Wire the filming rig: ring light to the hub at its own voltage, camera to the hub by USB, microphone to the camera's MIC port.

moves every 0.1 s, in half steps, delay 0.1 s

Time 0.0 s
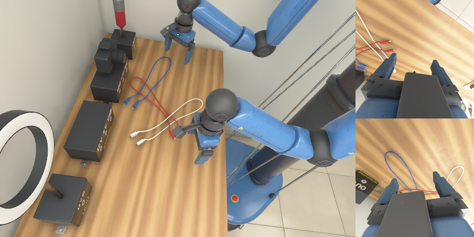C556 R516655433494600499579504439094e594623424 L531655329492600502519503402094e611623317

hold
B501505494
B505516480
B510530463
B515542449
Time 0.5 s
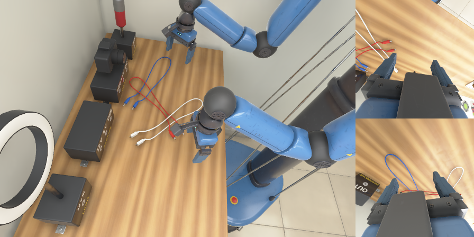C556 R519655435494600499575504434094e596623419 L528654330491600502513503401094e606623312

B517548442
B517547442
B514539451
B510527465
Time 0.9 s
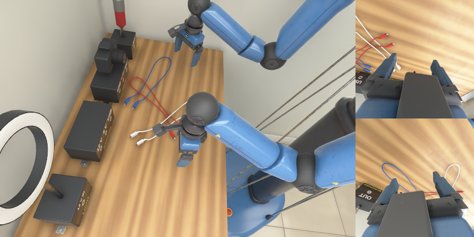C556 R526655430495600501563504423094e600623405 L517655325492600504496504400094e592623298

B504512483
hold
hold
hold
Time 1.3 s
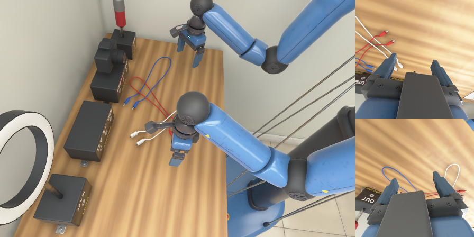C556 R527655433494600500561504421094e600623403 L516655328492600504493503400094e590623296

hold
hold
hold
hold
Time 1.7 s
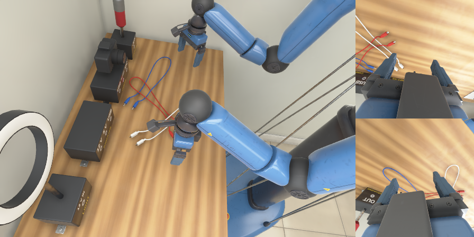C556 R527655432495600501561504421094e601623403 L515655327492600504493504400094e590623296

hold
hold
R501500502501496502460 L501500504501490502460
R499498498503490503460 L499502502502476501460
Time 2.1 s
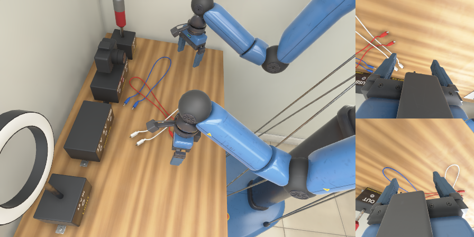C556 R527655432494600501562504422094e601623403 L516655328492600504496503400094e590623296

R498498499506480507460 L498504507505452503460
R498500501506470509500 L495506512506430507500
R498500501507466511460 L496506516508422508460
R497498503509466512460 L496504516510420508461
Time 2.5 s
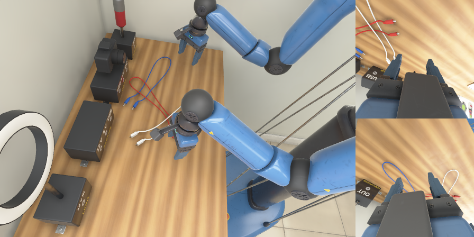C556 R527655432487599504576512436054e604623401 L515656330486599503541509409054e592623296

R499500502511466511500 L496504518512418507500
R498500501511466510500 L496506516514416507500
R498498501512466507500 L495508514516418506500
R496498501513466509500 L495506514516418506500
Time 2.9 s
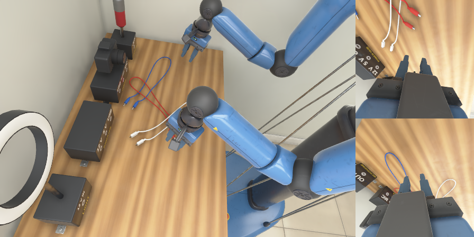C556 R526655433479597508588522459029e609624400 L514657333479598503585520452028e593623296

R496498501513466509500 L496506516518418506500
R498500501512468507500 L498506517518418506500
R498500501514468505500 L498506515520418505500
R498498501514466505500 L496506516520420507500
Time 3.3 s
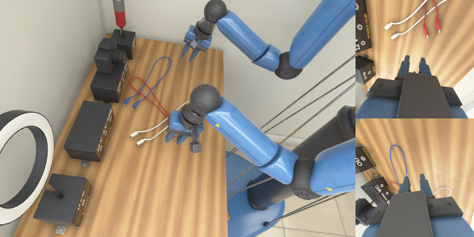C556 R526655433471595511594530485029e613624398 L513659337474596501596526513028e594623296

R498498501514466505500 L496508516520420505500
R498500501516466504500 L498508515520418505500
R500500500515466502500 L498506515522418505500
R500498500515466500500 L498506515522420505500
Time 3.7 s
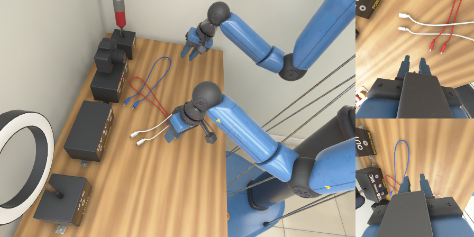C556 R525655433466593513593533514029e616624396 L512661340470595499568523569028e594623297

R499498502515466500500 L498506515522420505500
R498500501516466500500 L498508515520418505500
R500500500516466498500 L498508515520418505500
R500498500514466496500 L497508513520418505500
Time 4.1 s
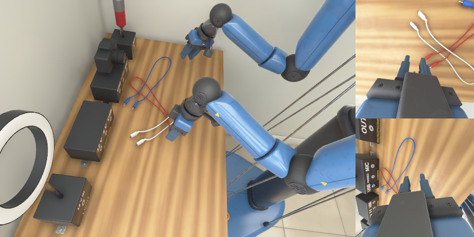C556 R525655433463592514586529541029e618624396 L512662343468595494514511598028e592623299

R500498500514468496500 L497508513520418505500
R500500500515468496500 L499508513520418505500
R500500500515466494500 L502508514517418502500
R500500500513466494500 L502508514515418496500
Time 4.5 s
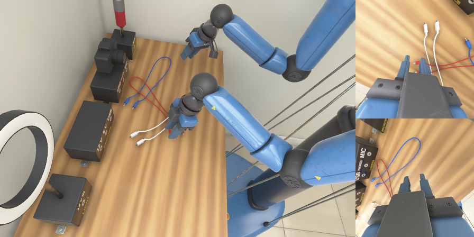C556 R525654433462591515574520565029e618624396 L512664346471595488454497589028e589622303

R500500500513466494500 L502508514515418494500
R500500500514466492500 L504510514511418493500
R500500500514466492500 L504512514506418492500
R500500500513470494500 L503510512502422493500
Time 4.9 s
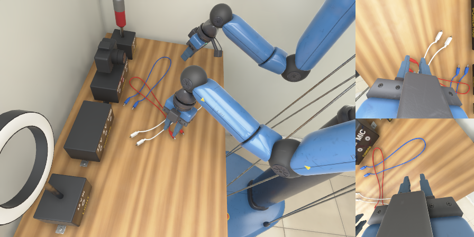C556 R525655433463592515555509583029e618624396 L512667350485597482411495545028e581619309

R502500499507482496500 L502506506501450496500
hold
L502498499
hold
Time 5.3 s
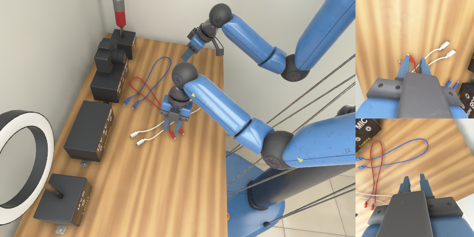C556 R525655433464592515548505588029e618624396 L512667350492598480403497524028e578618311

hold
hold
R498500499505484497500 L502508506495466497500
R498500499511470493500 L503514510492430494500
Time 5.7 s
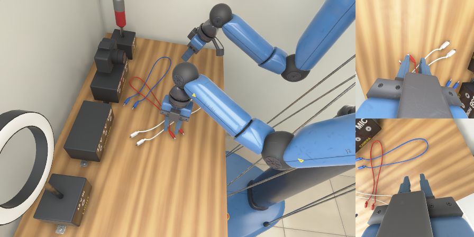C556 R525655433464592515544503590029e617624396 L513668351495597478401498514028e577617313

R498500499512466491500 L503512512488420493500
R500500500510466491500 L505512511485424491500
R500500500511468493500 L505508511484436494500
R502500499509472494500 L504506507487450497500
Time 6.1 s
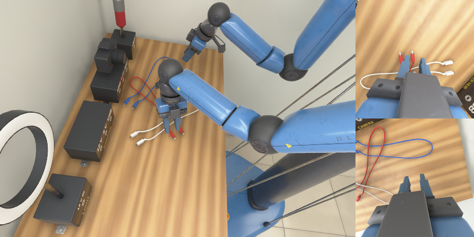C556 R525655433466593513520493598029e616624397 L513671353515594470409501460028e567610320

R502498499507482496500 L503502505491470498500
R502498499503490497500 L502500501496486499500
L500500500498494501500
hold
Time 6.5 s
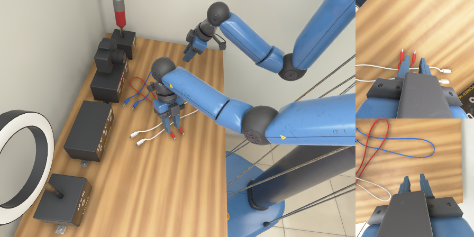C556 R525655433467594513510490599029e615624397 L514672354520593468416500446028e564608323

hold
hold
hold
L500508500
L501520502
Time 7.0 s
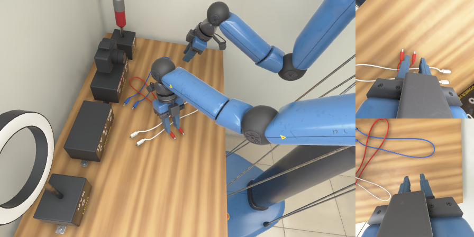C556 R525655433467594513510490599029e615624397 L514672354520593468416500446028e564607323

L501532502
L501540502
L500534500
L500524500
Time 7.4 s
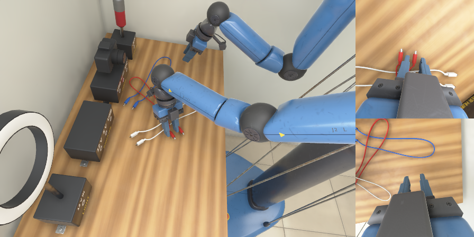C556 R525655433467594513510490599029e615624397 L514680354520593468416500446028e562606324

L500514500
L500508500
R498500501
hold
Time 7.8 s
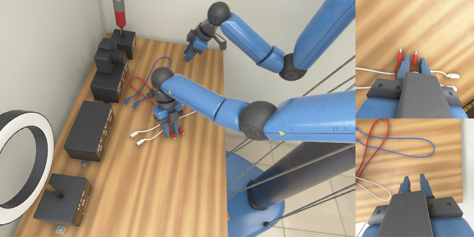C556 R525654432467594513510490599029e615624397 L514681354520593468416500446028e562605324

hold
hold
L500504500500500500472
L500500500
hold
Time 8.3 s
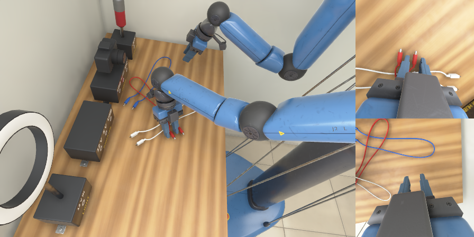C556 R525655433467594513510490599029e615624397 L514681354520593468416500446028e562606324

hold
L500500500
L500500500
hold
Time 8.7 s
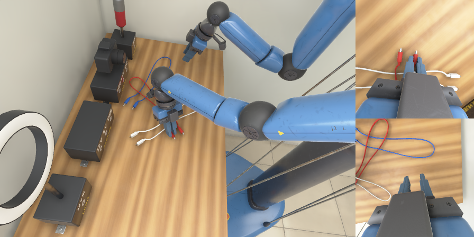C556 R525655433467594513510490599029e615624397 L514681354520593468416500446010e562606324

hold
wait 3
L499500498
hold
hold
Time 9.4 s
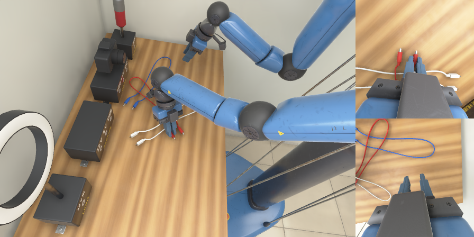C556 R525655433467594513510490599029e615624397 L513681354520593468416500446010e562606324

hold
L502488491500506500500
L503474479500514500500
L500462452500530500500
L496456429500546500500
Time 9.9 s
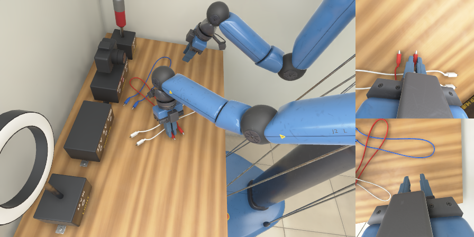C556 R525655433467594513510490599029e615624397 L513677351517593467412500453010e566610320

L490470414500554500500
L484488409498558501500
L484498407498560499500
L482498410498560501500
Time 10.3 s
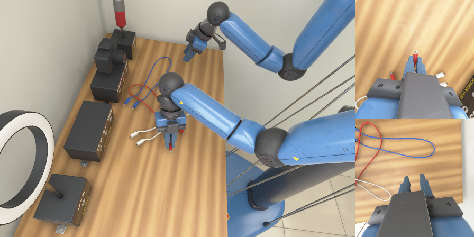C556 R525655433467594513510490599029e615624397 L511672332503593463400500492010e577618308

L481498412500560500500
L479498414500560500500
L476496426498560501500
L472496439498562501500
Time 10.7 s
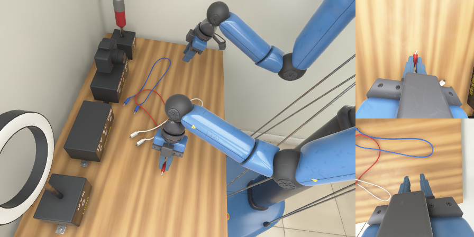C556 R525655433467594513510490599029e615624397 L506671313486593466407500537010e587622298

L462494458498564501500
L453492477500564500500
L443490505500562500500
L437490527500562500500
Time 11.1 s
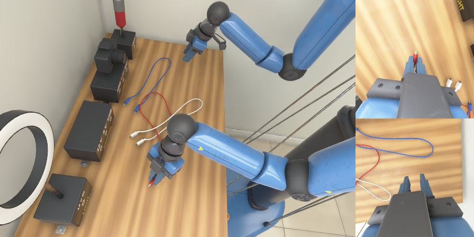C556 R525655433467594513510490599029e615624397 L497670306472593476434500576010e589623295

L432490549500558500500
L432488564500552500500
L440488561501542502500
L455492549501532502500
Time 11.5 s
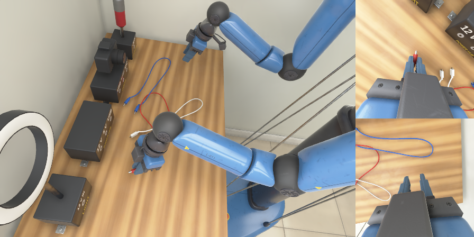C556 R525655433467594513510490599029e615624397 L482668317464593489471500596010e578620299

L473494532500520500500
L488496516500510500500
hold
hold
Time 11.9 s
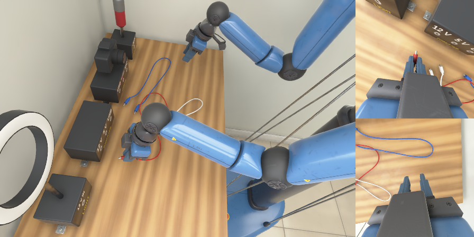C556 R525655433467594513510490599029e615624397 L477667323463593494484500599010e574618300

hold
L500500500
hold
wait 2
L497500503500506500500
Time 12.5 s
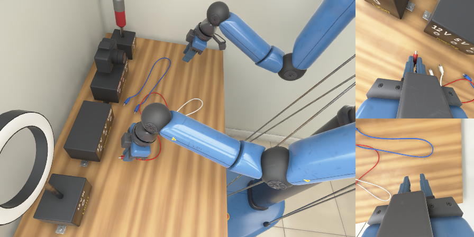C556 R525655433467594513510490599029e615624397 L477667323463593494483500599010e574618300

L490504509500512500500
L476510519500522500500
L465514526500530500500
L458518528502528499500
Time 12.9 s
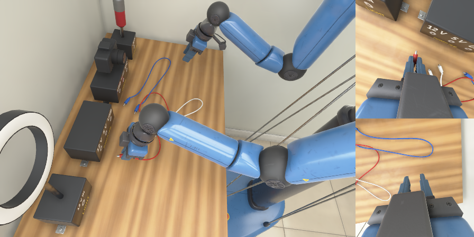C556 R525655433467594513510490599029e615624397 L474668326463593498496500600010e570617301

L453520527502520499500
L459514517500512500500
L468506511
L474500505501502502500
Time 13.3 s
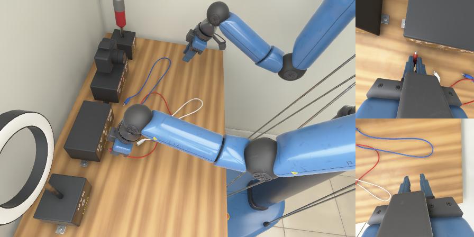C556 R525655433467594513510490599029e615624397 L464672330463593503509500600010e561612304

L480498503
L482498503
L482498501
L476496502501500504500
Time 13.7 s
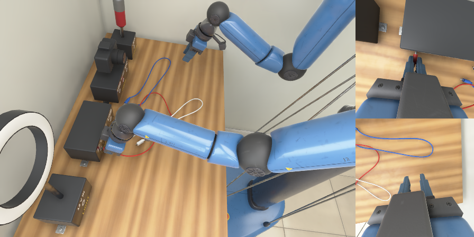C556 R525654433467594513510490599029e615624397 L461672331464593504510500600010e557609305

L468496502500500506500
L469498502500500506500
L472496503
L476496502502500508500
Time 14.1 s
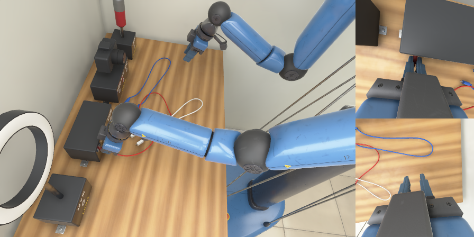C556 R526654433467593513510490599029e615624397 L459672331463593503510500599010e555608305

hold
hold
L482498503502500506500
L490498501501500504500
